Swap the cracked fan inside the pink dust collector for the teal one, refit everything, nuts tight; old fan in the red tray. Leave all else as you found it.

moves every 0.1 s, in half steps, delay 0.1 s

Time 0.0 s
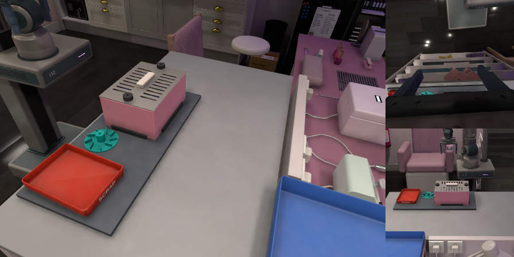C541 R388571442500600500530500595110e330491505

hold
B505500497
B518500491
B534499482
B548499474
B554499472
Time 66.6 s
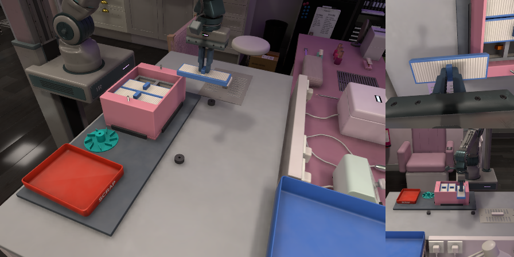C541 R521591419499600500406499534011e454511472

R539594485e549548480
R536608488e549554480
R534608488e548558479
R525598491e539550482
R515586495e529540487
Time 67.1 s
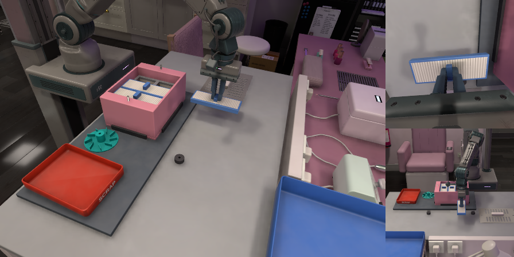C541 R532617415499600500406499534011e469527466

R506560500e518526492
R500536500e508516497
R499516501
hold
R500504500
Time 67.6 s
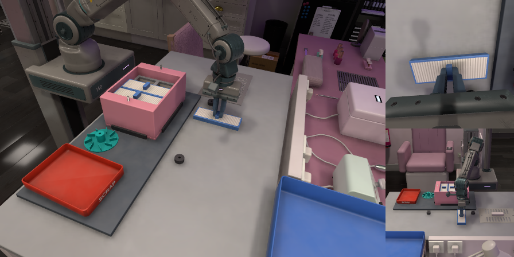C541 R533628415500600500406500534011e472531465

hold
R500504500500500500517
hold
hold
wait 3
R497478500
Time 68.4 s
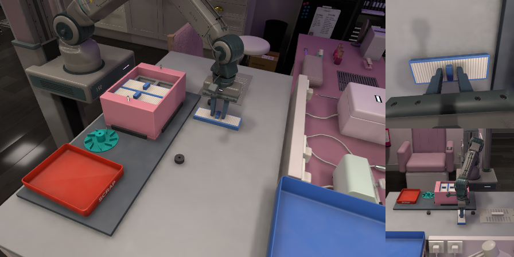C541 R533629415500600500406500534028e472531465

R494452500
R476432502
R456424502
R436420503
R427420505
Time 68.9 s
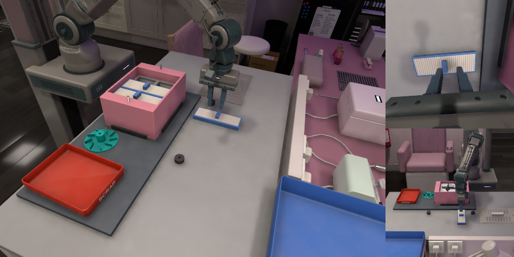C541 R529617415500600500406500534028e466523467

R421422505
R420424506e431440526
R418438505e434446526
R414456506
R404478505
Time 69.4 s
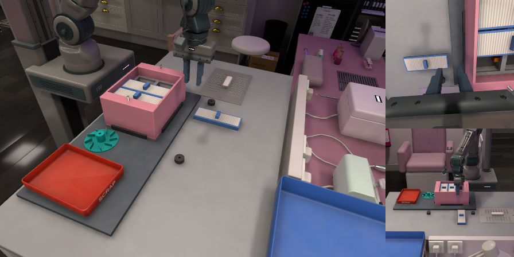C541 R508597417500600500406500534028e448507472

R395492505
R391498507
R397500507
R418504505
R445508503
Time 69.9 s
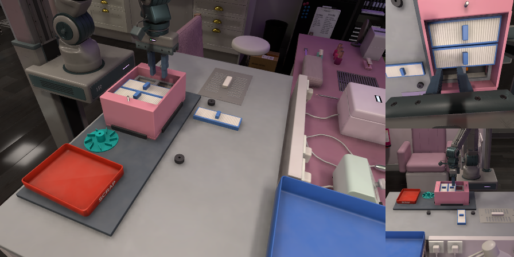C541 R482594418500600500406500534028e428496476

R473508502
hold
hold
hold
R500516500
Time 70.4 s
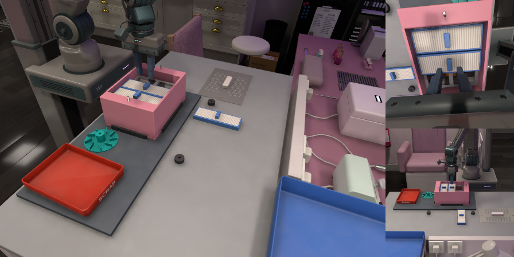C541 R474595419500600500406500534028e423495477

R501532501
R501538501
R501534501
R500528500
R500522500
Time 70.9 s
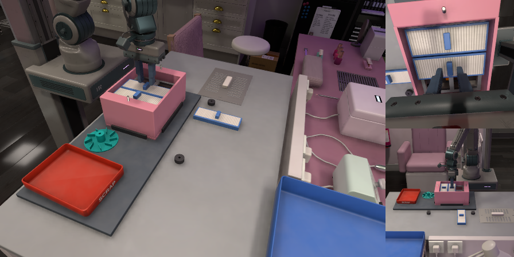C541 R475602419500600500406500534028e427496475

R500512500
hold
hold
R499500499500500500472
hold
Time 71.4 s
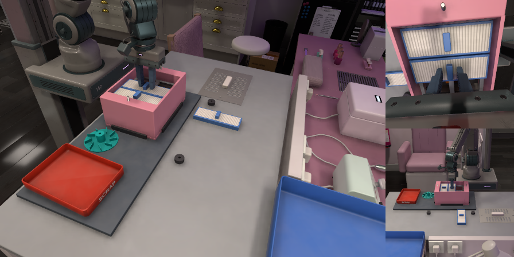C541 R475605419500600500406500534028e428497475

R500500500
hold
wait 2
R500478500
R500452500
R500432500
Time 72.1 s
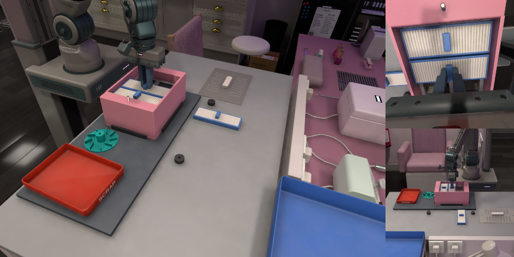C541 R475604419500600500406500534011e428496475

R506428497
R524446490
R545466482e532510498
R574488471
R597496465
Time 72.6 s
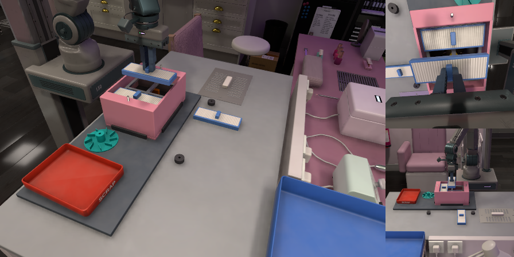C541 R479589417500600500406500534011e425495477

R608502459
R609502458
R605502459
R601504461
R581520467
